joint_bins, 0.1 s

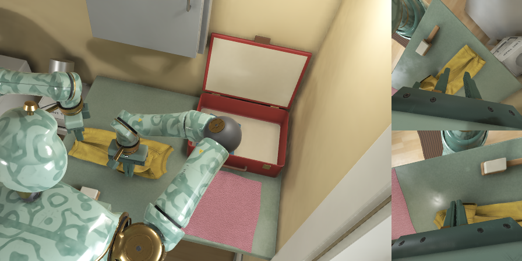R joints 122 25 -117 120 -93 79 -122, 369 -89 81, -17 -2 -99, -8 100 -1, 3. L joints 100 29 -77 116 140 -127 73, 418 87 162, 0 0 -100, 86 50 0, 33. Torso joints 253. Base. Camera -136 -354 1114, 57 8 -81, 25 -96 8

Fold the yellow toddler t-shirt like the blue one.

127 128 128 130 127 127 130 4 128 128 128 128 128 128 128 76 128 128 128 128
